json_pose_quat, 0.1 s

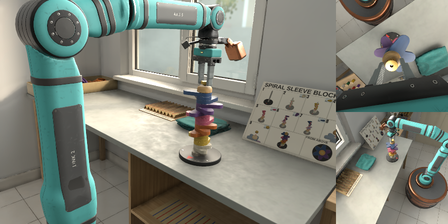R 580 15 305, 0 0 -100, 26 97 0, 42. Base. Camera -186 -596 467, 66 70 -28, 73 -68 3
{"arm": {"position": [0.580, 0.015, 0.305], "rotation": [0.001, -0.130, -0.991, 0.001], "gripper": 0.042}, "base": [0.000, 0.000, 0.000]}

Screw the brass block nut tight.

{"arm": {"rotation": [-0.001, -0.106, -0.994, 0.000], "gripper": 0.024}}
